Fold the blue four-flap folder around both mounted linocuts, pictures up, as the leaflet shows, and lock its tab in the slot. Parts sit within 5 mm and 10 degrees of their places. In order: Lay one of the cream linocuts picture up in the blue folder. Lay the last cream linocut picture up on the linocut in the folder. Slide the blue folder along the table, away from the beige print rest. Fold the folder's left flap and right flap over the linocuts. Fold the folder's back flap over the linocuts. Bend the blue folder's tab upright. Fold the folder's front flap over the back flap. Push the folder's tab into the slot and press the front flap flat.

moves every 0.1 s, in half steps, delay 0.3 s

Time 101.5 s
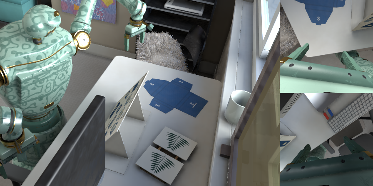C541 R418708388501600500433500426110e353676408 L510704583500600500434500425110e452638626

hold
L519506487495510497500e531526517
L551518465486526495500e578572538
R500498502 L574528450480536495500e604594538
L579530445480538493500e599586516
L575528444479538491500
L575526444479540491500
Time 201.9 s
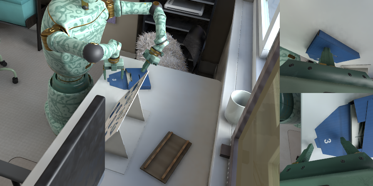C541 R483765585503600500599497514090e463680522 L525760603456586475549500413000e542692686

hold
hold
hold
R506502502
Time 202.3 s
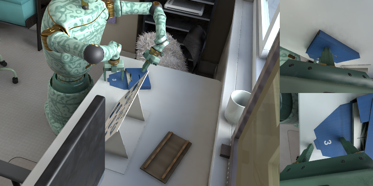C541 R483766585502600500599498514089e463681523 L525760603456586475549500413000e542692686

R514500501
R514500499
R508498500
R504492500
R502486500
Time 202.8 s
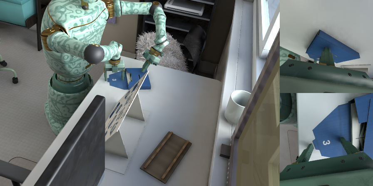C541 R485766585502600500599498514089e463681523 L525760603456586475549500413000e542692686

R494490500
R486496499
R488506498
R498510500
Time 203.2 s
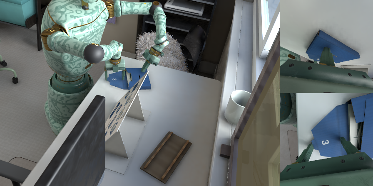C541 R485764585503600500599497514090e463680523 L525760603456586475549500413000e542692686

R508508502
R514502501
R510494502
R504488502
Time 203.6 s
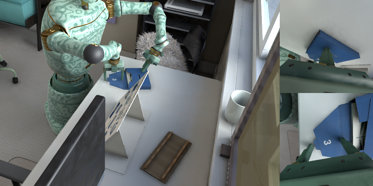C541 R484766585503600500599497514090e463681523 L525760603456586475549500413000e542692686

R504476502500500502500
R508464502500502508500
R512460502499502516500
R516460501497500522500
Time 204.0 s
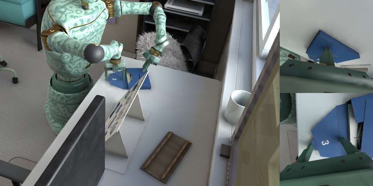C541 R485763585502600500599498514090e463679523 L525760603456586475549500413000e542692686

R520464503495500526500
R520472505497500526500
R516486505499500516500
R512500502
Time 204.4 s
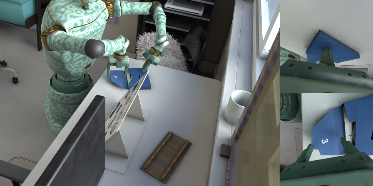C541 R488755585486599498598514513090e465674528 L525760603456586475549500413000e542692686

R510508502
R506506502500500498500
R492490498502500492500
R470476495501500484460
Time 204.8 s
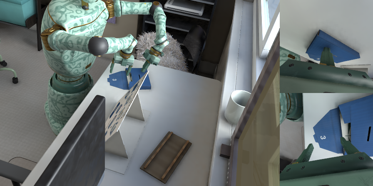C541 R491754586479598497597521513090e467675531 L525760603456586475549500413000e542692686

R436482491501500482500
R413502487503500484460
R434526491504500488500
R470542495502500492500
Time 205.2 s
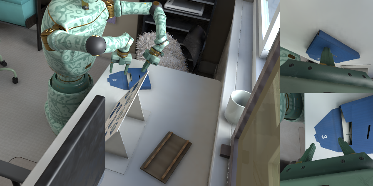C541 R485751585489599498598512513049e462671526 L525760603456586475549500413000e542692686

R492548500500500496500
R502546500500500496500
R504538502500500494500
R504526502502500492500
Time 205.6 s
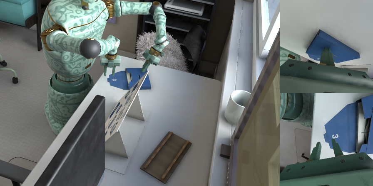C541 R476759584496600500599504513035e460674521 L525760603456586475549500413000e542692686

R502514500
hold
hold
hold
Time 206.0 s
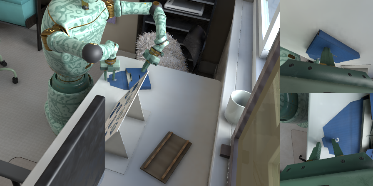C541 R477765584500600500599500513035e461679521 L525760603456586475549500413000e542692686

hold
R498492500500500498500
R500486500500500496524 L500506502
R512486502500500496500
R524492505500500496537
R528500505
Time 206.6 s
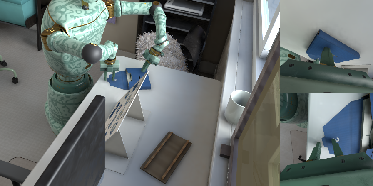C541 R477764584501600500599499513053e461678521 L525760603456586475549500413000e542692686

R524506503
R518512501
R510516502
R504512502
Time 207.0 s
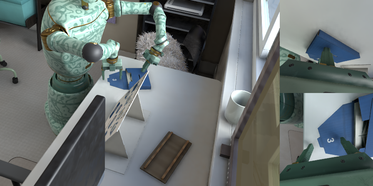C541 R482764584503600500599497513090e462678522 L525760603456586475549500413000e542692686

hold
hold
hold
hold
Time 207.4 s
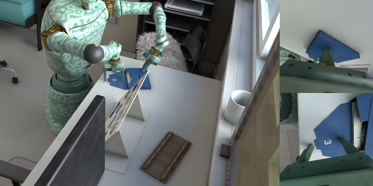C541 R483766584503600500599497513090e463680523 L525760603456586475549500413000e542692686

R508500502
R514500503
R514500501
R508498502502500496500
R504490500503500484500
R504482500503500474500
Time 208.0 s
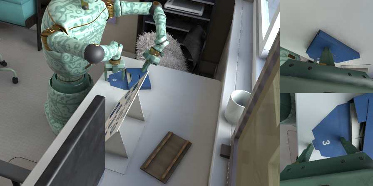C541 R485766585502600500599498513090e463680523 L525760603456586475549500413000e542692686

R504474500505500472500 L498506500
R504470500503500476500
R506470502502500490500
R510470502498500506500
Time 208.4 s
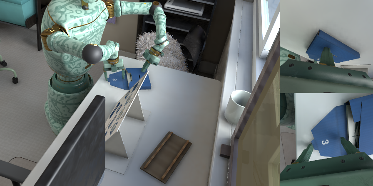C541 R486762585519598503597481513090e460679520 L525760603456586475549500413000e542692686

R514472501497500520500
R516476501495500528500
R512486504497502520500
R506494502
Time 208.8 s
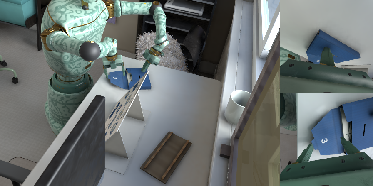C541 R487756585514599502598486514090e459674521 L525760603456586475549500413000e542692686

hold
R502500500502500498500
hold
hold
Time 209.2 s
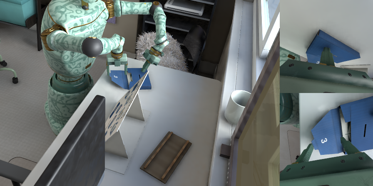C541 R488755585505600500599495513090e461672524 L525760603456587475549500413000e542692686

hold
R506502502500500502500
R508506504498500506500
R510510504498500510500
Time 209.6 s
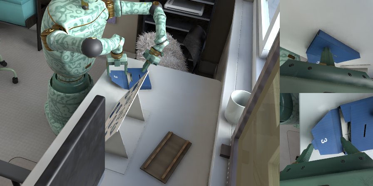C541 R488755585505600501599495513090e461672523 L525760603456587475549500413000e542692686

R510512502498500512500
R508510500498500512500
R504506502498500508500
R492494498
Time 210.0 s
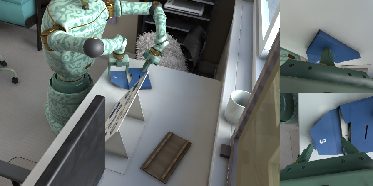C541 R490757585497600500599503514090e463674526 L525760603456586475549500413000e542692686

R476482497500502498470
R448486492e477474483
R428500489500500498462
R440514490
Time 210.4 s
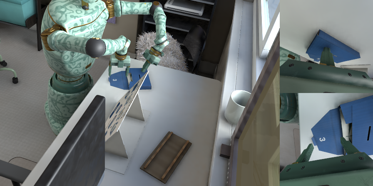C541 R488756585494600499599506513072e463673526 L525760603456586475549500413000e542692686

R466522495
R490530500500500500500
R502534502502500498500
R504532500502500494500
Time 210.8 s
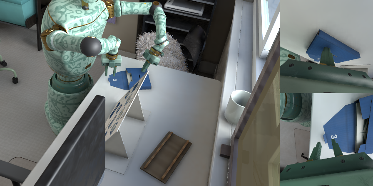C541 R477758584496600499599505513034e460672523 L525760603456586475549500413000e542692686

R504526500502500492500
R502516500
R500506502500500498500
hold
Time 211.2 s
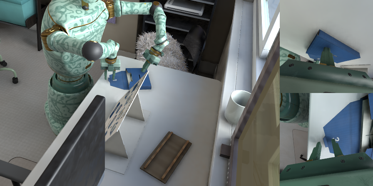C541 R477765584499600500599501513034e461677522 L525760603456586475549500413000e542692686

R500498500
hold
hold
hold
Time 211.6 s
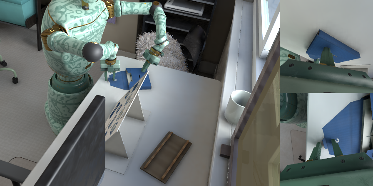C541 R478765584500600500599500513034e462677522 L525760603456586475549500413000e542692686

R506500500500498500500
R512500498
R512498498498498506500
R510496500498498510500
R510496504499500514500
R512498504498500512500
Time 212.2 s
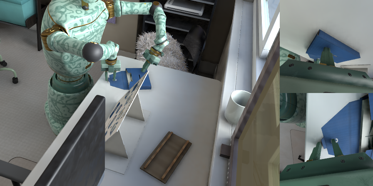C541 R479765583498600500599502514034e462678523 L525760603456586475549500413000e542692686

R516500503
R516500503500500498500
R516502501502500490500
R516502501503500484500
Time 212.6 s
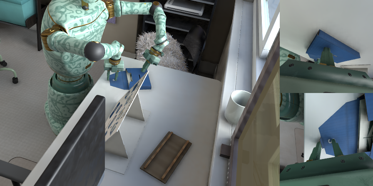C541 R481765584490600499598510514035e464678525 L525760603456586475549500413000e542692686

R512504502501500486500
R506500502502500492500
R498486502
R494470500
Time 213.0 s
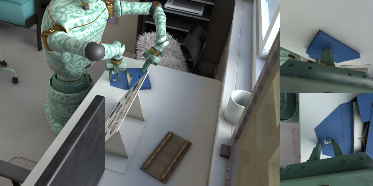C541 R485765584498600500599502514034e464678524 L525760603456586475549500413000e542692686

R486460497
R474460495500500500473
R454476492
R438494490500500500480
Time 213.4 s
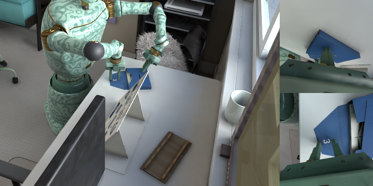C541 R484761584500600500599500515034e461674523 L525760603456586475549500413000e542692686

R450516492
R476532497
R498540500
R508538502
